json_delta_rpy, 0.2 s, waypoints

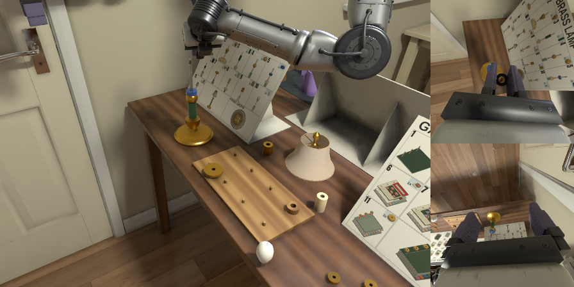R 634 -225 408, 0 0 -100, 0 -100 0, 94. L 272 -40 315, -25 -70 -67, -94 34 0, 21. Base. Camera 688 705 615, -43 -68 -59, -85 53 0

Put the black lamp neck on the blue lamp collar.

{"right": {"position": {"x": -0.3, "y": 0.1, "z": -0.2}}, "left": {"position": {"x": 7.4, "y": -30.7, "z": 1.0}, "rotation": {"roll": 0.0, "pitch": 0.0, "yaw": 3.0}, "grip": 0.13}}
